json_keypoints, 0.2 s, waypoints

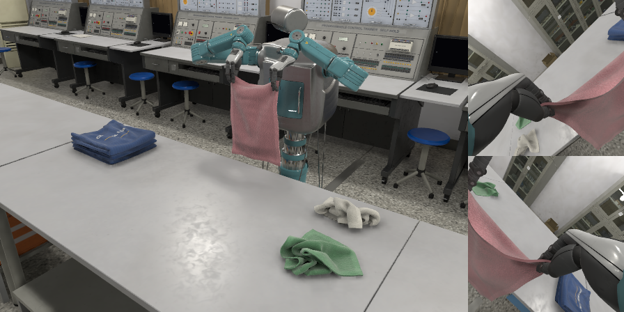R 452 -101 1153, 14 1 -99, 99 9 14, 0, tips 15 38 125, 22 50 125, 6 50 125. L 459 124 1152, 14 -1 -99, -99 6 -14, 0, tips 14 -39 125, 21 -47 125, 6 -47 124. Base. Camera 1874 938 1598, -73 -53 -42, -59 81 0
{"right": {"points": [434.7, -103.0, 1271.6, 441.7, -102.3, 1151.4, 461.4, -100.6, 1154.2], "thumb": [15.3, 38.2, 125.1], "index": [21.9, 49.6, 125.5], "middle": [6.2, 49.7, 125.3]}, "left": {"points": [442.6, 124.9, 1271.3, 449.5, 124.5, 1151.1, 469.3, 123.3, 1153.9], "thumb": [14.0, -39.3, 124.7], "index": [21.1, -47.0, 124.6], "middle": [5.5, -47.4, 124.0]}, "base": [0.0, 0.0, 0.000]}

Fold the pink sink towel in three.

{"right": {"points": [434.8, -103.0, 1271.7, 441.7, -102.4, 1151.4, 461.4, -100.7, 1154.2], "thumb": [19.5, 75.7, 105.7], "index": [17.7, 24.4, 111.8], "middle": [4.8, 37.8, 117.9]}, "left": {"points": [442.5, 124.7, 1271.2, 449.2, 124.3, 1151.0, 469.4, 123.1, 1153.9], "thumb": [19.5, -74.3, 105.4], "index": [18.2, -25.5, 111.9], "middle": [4.9, -37.6, 118.2]}, "base": [0.1, 0.0, 0.000]}
